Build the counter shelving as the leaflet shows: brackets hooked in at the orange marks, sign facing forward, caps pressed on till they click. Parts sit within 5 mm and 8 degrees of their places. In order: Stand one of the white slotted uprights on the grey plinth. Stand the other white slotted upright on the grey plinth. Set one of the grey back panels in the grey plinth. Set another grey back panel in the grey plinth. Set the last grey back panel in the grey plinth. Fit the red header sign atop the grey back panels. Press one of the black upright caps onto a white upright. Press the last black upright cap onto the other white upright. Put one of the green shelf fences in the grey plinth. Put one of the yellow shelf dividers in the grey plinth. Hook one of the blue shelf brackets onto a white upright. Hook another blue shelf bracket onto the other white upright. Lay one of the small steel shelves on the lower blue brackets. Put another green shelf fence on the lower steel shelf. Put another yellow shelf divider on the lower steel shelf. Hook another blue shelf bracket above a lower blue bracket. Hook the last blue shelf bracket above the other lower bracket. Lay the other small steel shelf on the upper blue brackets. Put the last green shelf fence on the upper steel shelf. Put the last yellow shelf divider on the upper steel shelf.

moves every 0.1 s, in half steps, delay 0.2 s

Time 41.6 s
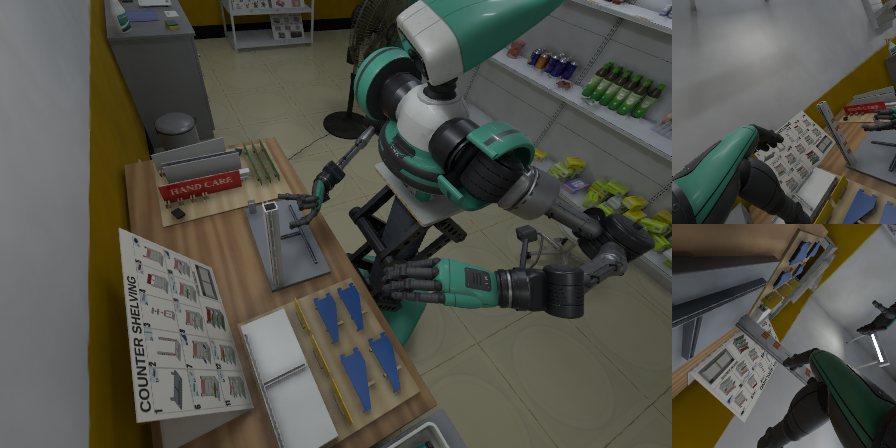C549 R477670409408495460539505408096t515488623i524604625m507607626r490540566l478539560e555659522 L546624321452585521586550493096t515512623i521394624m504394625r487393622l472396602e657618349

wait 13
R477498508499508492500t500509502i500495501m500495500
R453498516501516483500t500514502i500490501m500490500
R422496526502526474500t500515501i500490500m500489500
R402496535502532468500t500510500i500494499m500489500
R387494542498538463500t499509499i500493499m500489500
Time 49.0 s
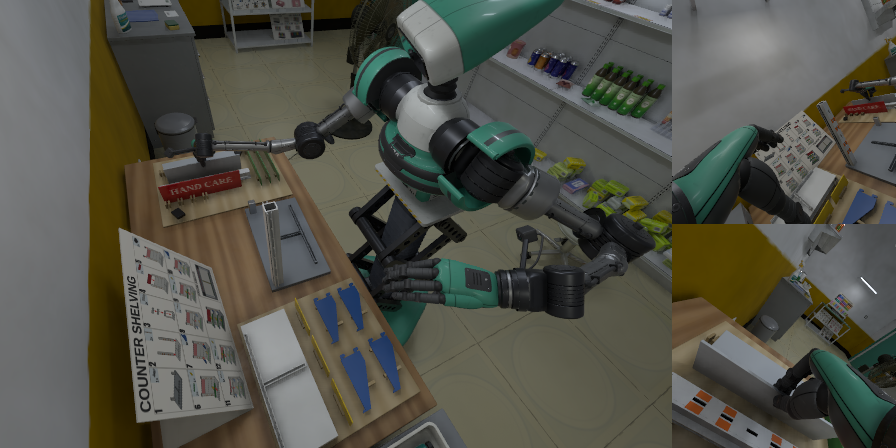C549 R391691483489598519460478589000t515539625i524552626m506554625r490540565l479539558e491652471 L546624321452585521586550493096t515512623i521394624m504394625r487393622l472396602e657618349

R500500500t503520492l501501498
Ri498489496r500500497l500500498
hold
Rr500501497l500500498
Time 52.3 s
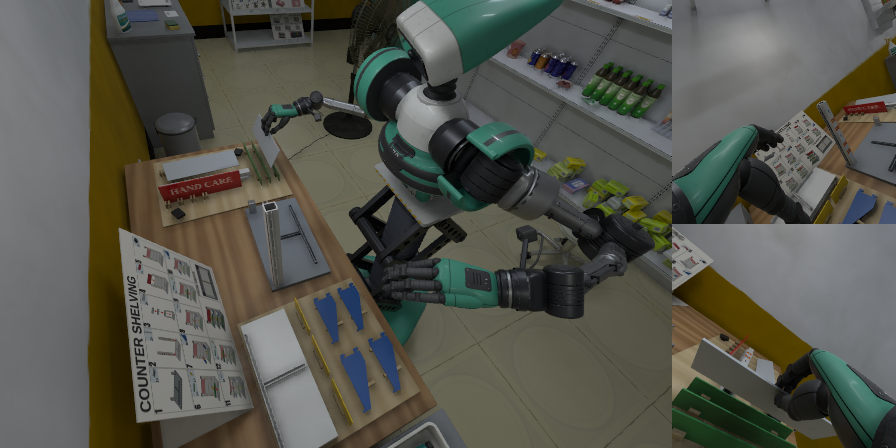C549 R450675514446581477426441468000t514541624i523554626m506555625r490543556l478542551e574653519 L546624321452585521586550493096t515512623i521394624m504394625r487393622l472396602e657618349

R500516500
hold
hold
hold
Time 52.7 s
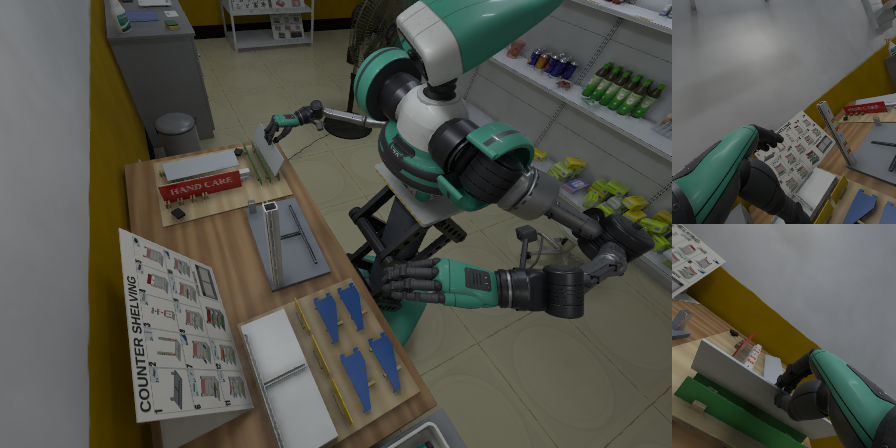C549 R451684515446580475427440466000t514541624i523554626m506555625r490543556l478542551e573657515 L546624321452585521586550493096t515512623i521394624m504394625r487393622l472396602e657618349

R501496502499502503500
R501494502498504507500
R499494503496504508500
R499494503498504507500
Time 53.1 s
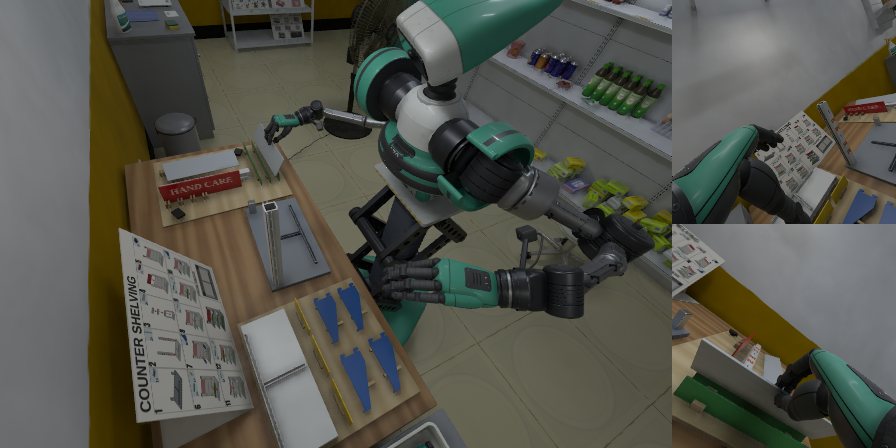C549 R451684515445580475428439467000t514541624i523554626m506555625r490543556l478542551e573657515 L546624321452585521586550493096t515512623i521394624m504394625r487393622l472396602e657618349

hold
hold
hold
hold
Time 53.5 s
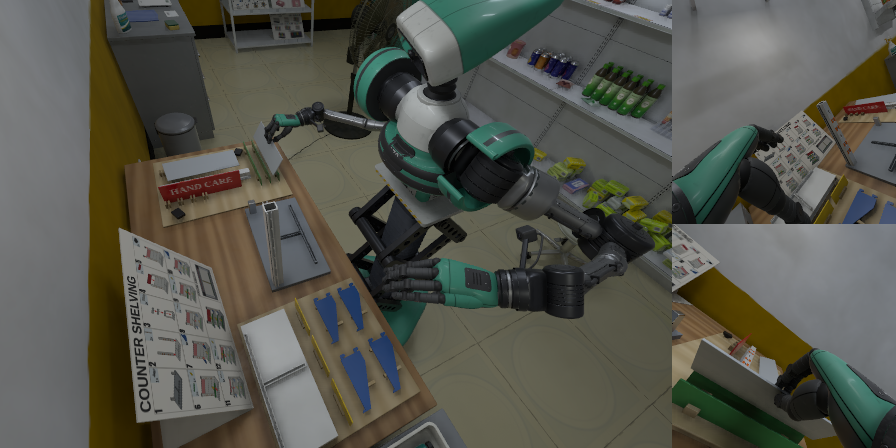C549 R451683516441577475429436469000t514541624i523554626m506555625r490543556l478542551e574659512 L546624321452585521586550493096t515512623i521394624m504394625r487393622l472396602e657618349

hold
R500512500498500501500
R500526500
R500534500498498501500
R500534500
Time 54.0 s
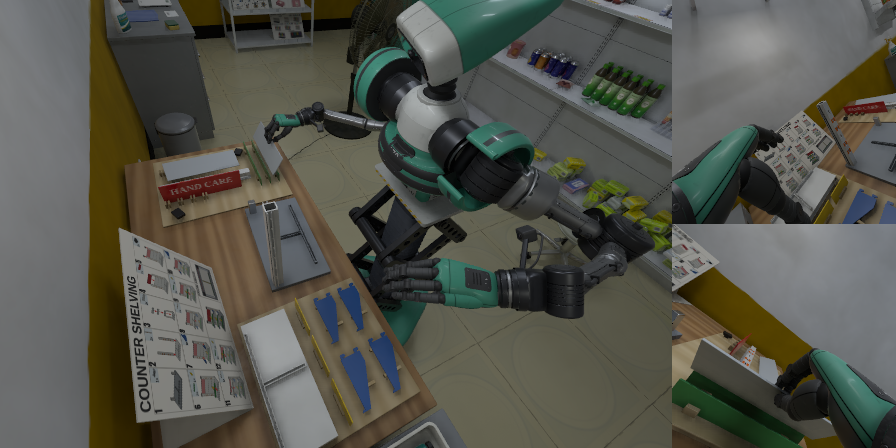C549 R451684516441577475429436469000t514541624i523554626m506555625r490543556l478542551e574659512 L546624321452585521586550493096t515512623i521394624m504394625r487393622l472396602e657618349

R500530500
R501524497
R501518497e499500496
R500512500
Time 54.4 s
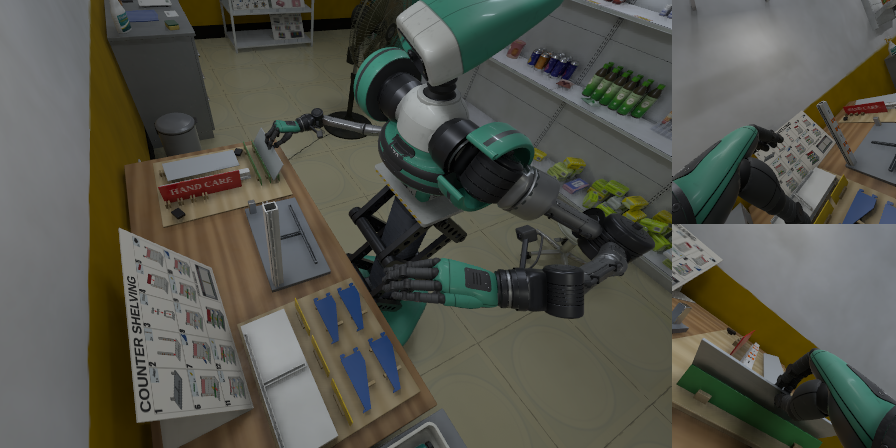C549 R450691516441577474430436469000t514541624i523554626m506555625r490543556l478542551e572661509 L546624321452585521586550493096t515512623i521394624m504394625r487393622l472396602e657618349

R501506502i498488495m500493497
hold
hold
hold
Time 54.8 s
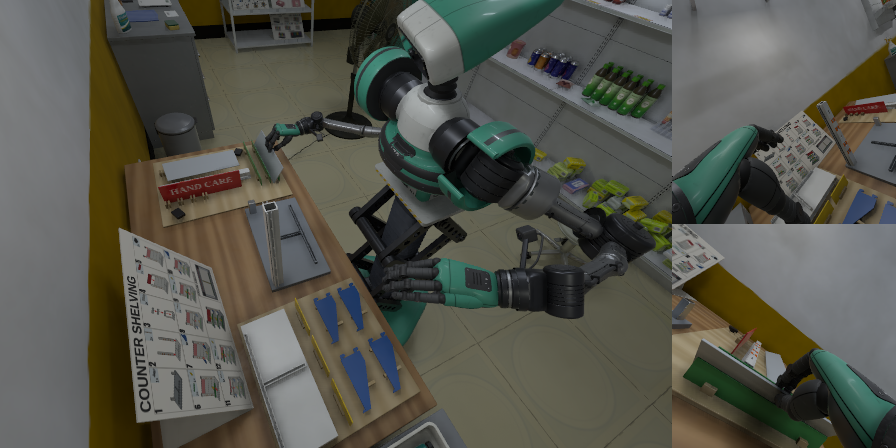C549 R451693516441576474430436469000t514541624i524554626m506555625r490543556l478542551e571662508 L546624321452585521586550493096t515512623i521394624m504394625r487393622l472396602e657617349

Rt501510497i498494498m499496499
Rt499500500i499500500m499500500
Rt500499500i500501500m500501500
Rt500499500i500502500m501502500
Rt500499500i500502500m501502500
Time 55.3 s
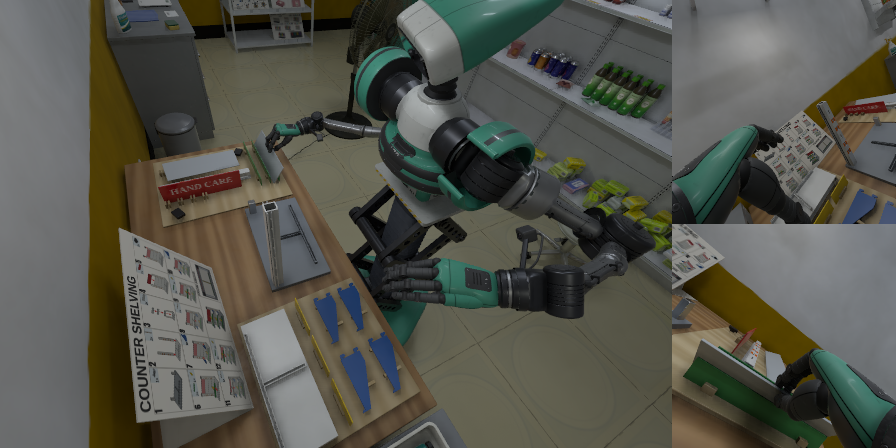C549 R451693516441577474430436469000t514539625i524554626m506555625r490543556l478542551e571662508 L546624321452585521586550493096t515512623i521394624m504394625r487393622l472396602e657618349

Rt500498500i500503500m500503500
Rt501491499i500508500m500508500r500498504l501498502
Rt501489499r500499504l500499503
Rt501492499m500504500r500498507l501498505
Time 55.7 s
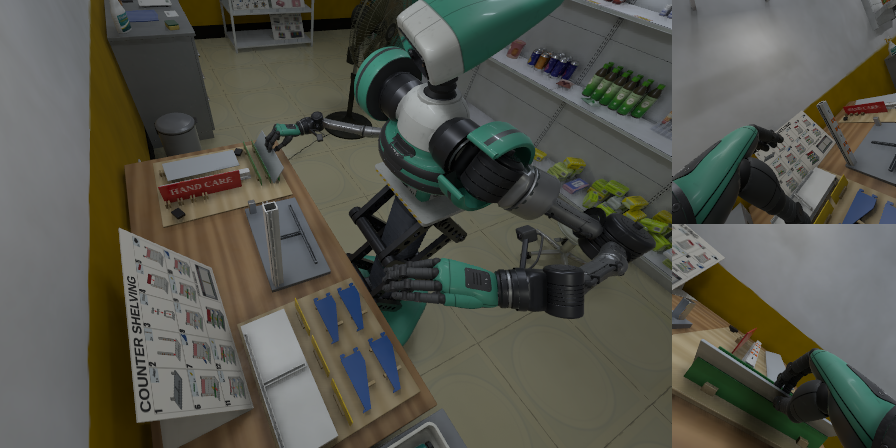C549 R451694516441577474430436469006t514536625i524557626m507558625r490543556l478542551e571662508 L546624321452585521586550493096t515512623i521394624m504394625r487393622l472396602e657618349

Rt500498500l500499504
R500500500r500500503
Rr500500502l500500502
Rt500501500r500500502
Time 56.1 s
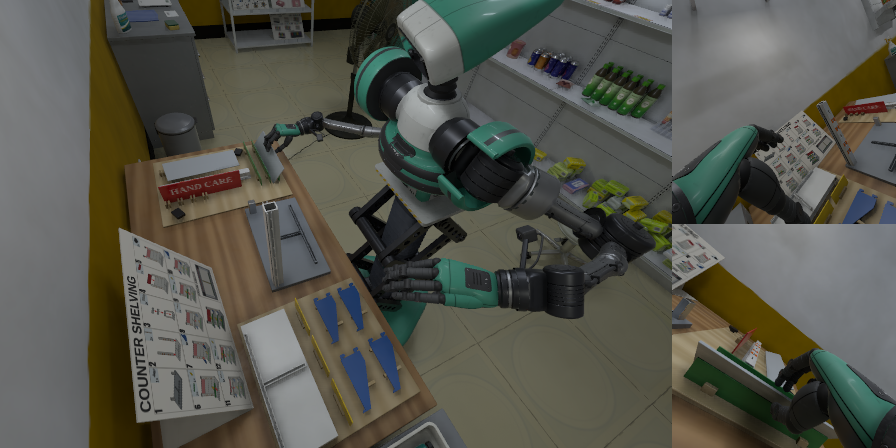C549 R451694516441577474430436469021t515528624i524564626m507564625r490541563l478540557e571662508 L546624321452585521586550493096t515512623i521394624m504394625r487393622l472396602e657618349

Rl501500502
Rr500500502
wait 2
R510482505
R520464510
R523456513
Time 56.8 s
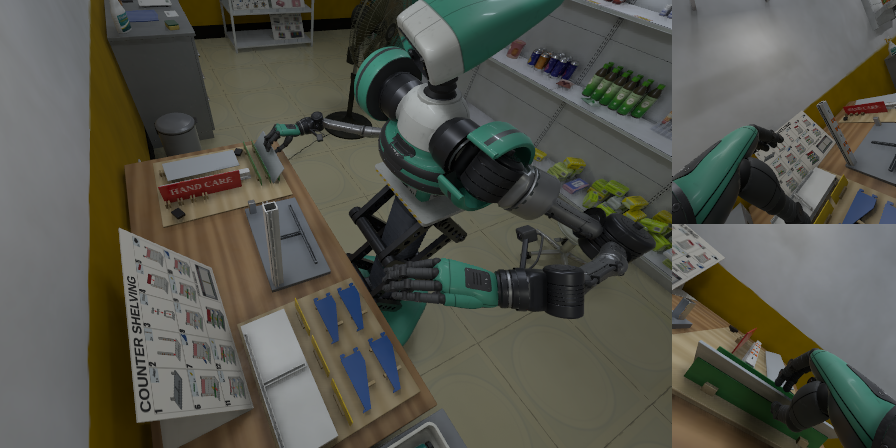C549 R451693516441577474430436469020t515529624i524564626m507564625r490541566l479540559e571662508 L546624321452585521586550493096t515512623i521394624m504394625r487393622l472396602e657618349

R520462510
R511476507
hold
hold
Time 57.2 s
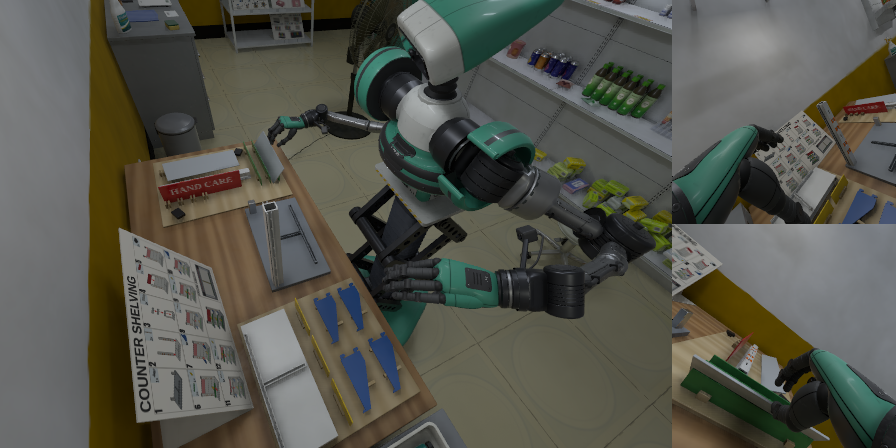C549 R455685518441577474430436469020t515529624i524564626m507564625r490541566l479540559e576659510 L546624321452585521586550493096t515512623i521394624m504394625r487393622l472396602e657618349

hold
Rt500499500i500502500m500501500
Rt500491502i500512502m500507501r500500503l500499501
Rt500476502i499527502m499519503r500501525l501496513
Rt500468500i498532499m498533501r497527551l499509538
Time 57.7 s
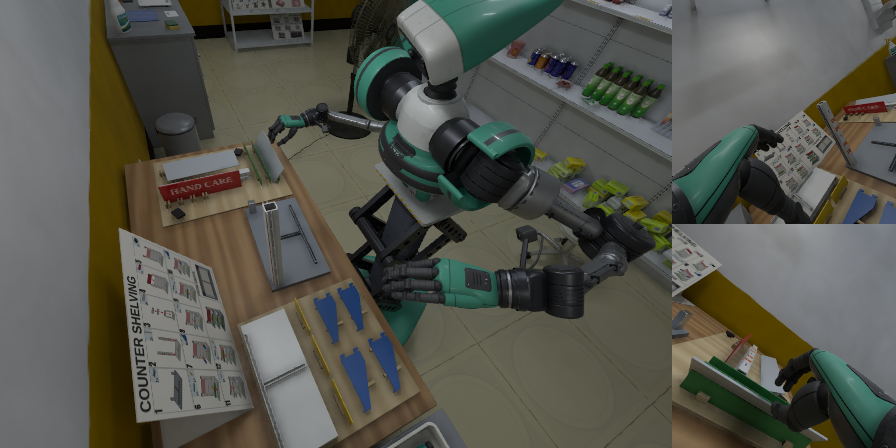C549 R455685518441577474430436469022t515528624i524565626m507565625r490541566l479540559e576658510 L546624321452585521586550493096t515512623i521394624m504394625r487393622l472396602e657618349

Rt500469497i497528496m498533499r496559549l494542547
Rm498522497r497558528l492563529
Rm499510498r501540504l495551505
Rt500497499r501517498
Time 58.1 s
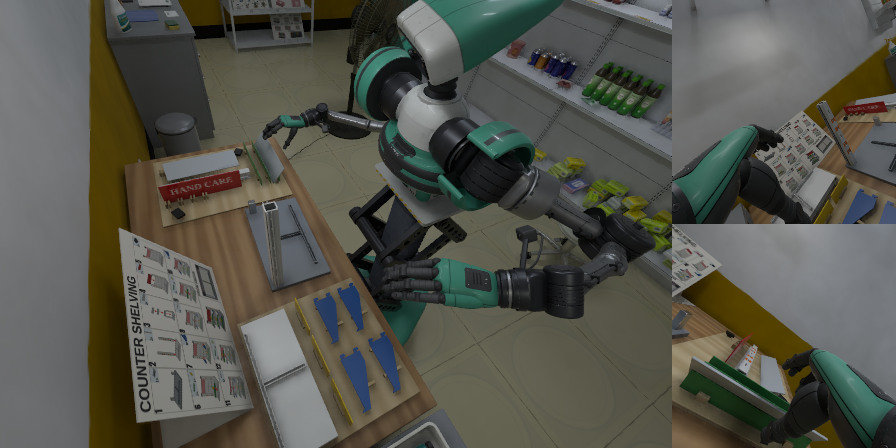C549 R455685518441577474430436469093t515493625i522602625m505600627r486580622l475563607e576658510 L546624321452585521586550493096t515512623i521394624m504394625r487393622l472396602e657618349

Rl500509496
R492500496499504498500t500509501i500495501m500494500r500494499l500492503
R480498490498512494500t500515501i500489501m500489500r500488500l500494503e502490518
R466496482497518491500t500515501i500488501m500488500r500488500l500493503e499478536
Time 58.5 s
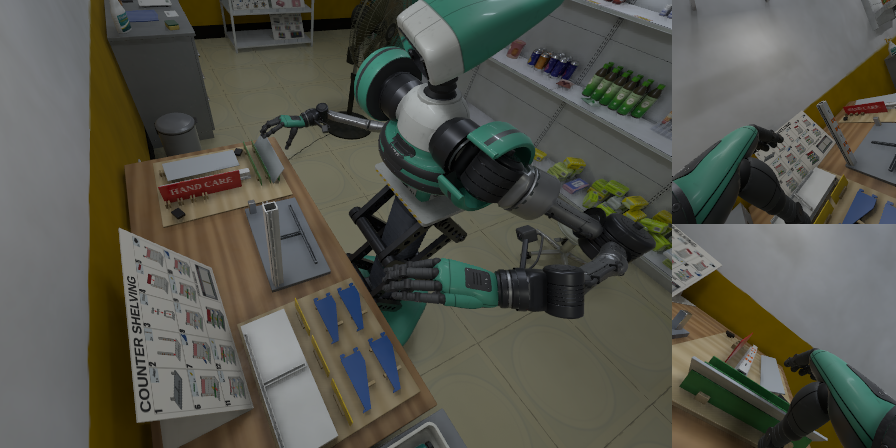C549 R455685518441577474430436469096t515489623i521605624m504606625r487606622l472601604e576658510 L546624321452585521586550493096t515512623i521394624m504394625r487393622l472396602e657618349

R456494477496522487500t500512500i500489500m500488500r500488500l500493502e490470552
R449492473495526485500t500512500i500489500m500488500r500488500l500491502e479476549
R446492472495526485500t500506500i500490500m500488500r500488500l500492501e468500525
R445490468496526487500t500505500i500490500m500490500r500495500l500495500e456544470
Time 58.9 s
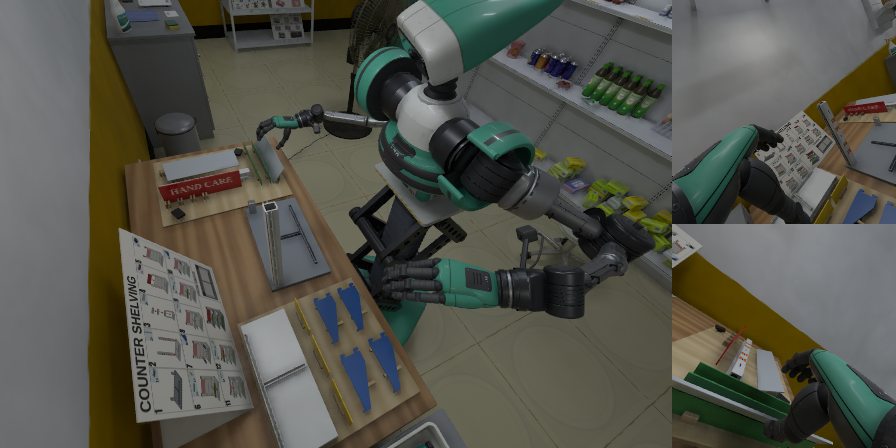C549 R448684514444580479422441481068t515507624i521590626m504590625r487590622l472589609e575655516 L546623321452585521586550493096t515512623i521394624m504394625r487393622l472396602e657618349

R438494466495530485500t501503500i500501500m500502500l500499500e441574429
R430496462494534483500t503514499i500498500m500502500l500501500e425574420
R427490465496534482500t503530493i499487498m500493498r500496500l500497500e415556434
R430488467496534480500t502530492i499483497m500489498e408542446
